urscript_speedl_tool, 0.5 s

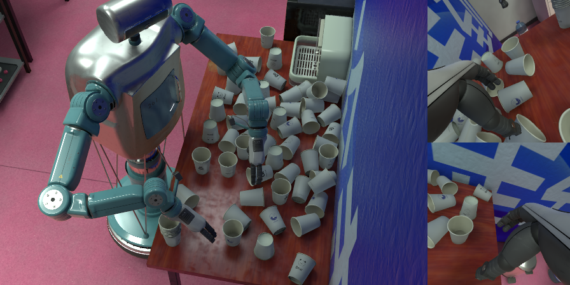R -82 1441 812, 16 96 25, 77 4 -64, 86, tips 15 -4 125, 21 98 126, 4 97 125. L 95 1489 1059, -6 100 0, -11 -1 99, 82, tips 15 1 124, 21 -96 126, 4 -95 126. Base. Camera 1614, -2 78 62, 100 3 0

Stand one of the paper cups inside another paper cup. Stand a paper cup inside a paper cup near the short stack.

speedl(in_tool([0.121, 0.090, 0.129, 0.06, 0.21, -0.21]), a=5) # right
rq_move(26) # right
set_thumb([0.000, 0.000, 0.000]) # right
set_index([0.000, 0.000, 0.000]) # right
set_middle([0.000, 0.000, 0.000]) # right
speedl(in_tool([-0.034, -0.085, 0.047, -0.01, 0.04, 0.34]), a=5) # left
rq_move(38) # left
set_thumb([0.000, 0.000, 0.000]) # left
set_index([0.000, 0.000, 0.000]) # left
set_middle([0.000, 0.000, 0.000]) # left
set_base([0.000, 0.000, 0.000])
